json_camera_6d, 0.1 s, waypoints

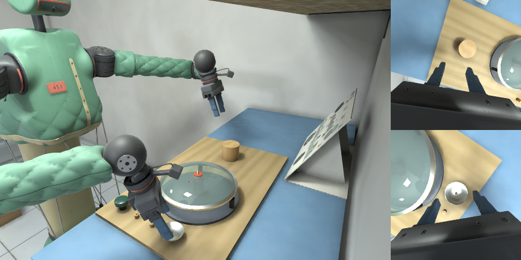R -73 226 582, 35 83 43, 20 38 -90, 78. L 99 -77 964, 30 92 23, -47 36 -81, 50. Base. Camera 1325, -3 -92 -39
{"right": {"position": [-0.073, 0.226, 0.582], "rotation": [0.913, -0.407, 0.033, 0.203, 0.381, -0.902], "gripper": 0.078}, "left": {"position": [0.099, -0.077, 0.964], "rotation": [0.831, -0.136, -0.540, -0.467, 0.357, -0.809], "gripper": 0.050}, "base": [0.000, 0.000, 0.000]}

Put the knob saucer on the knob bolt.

{"right": {"position": [-0.074, 0.227, 0.581], "rotation": [0.911, -0.411, 0.042, 0.215, 0.384, -0.898], "gripper": 0.078}, "left": {"position": [0.098, -0.076, 0.962], "rotation": [0.833, -0.131, -0.537, -0.467, 0.353, -0.811], "gripper": 0.050}, "base": [0.000, 0.000, -0.001]}
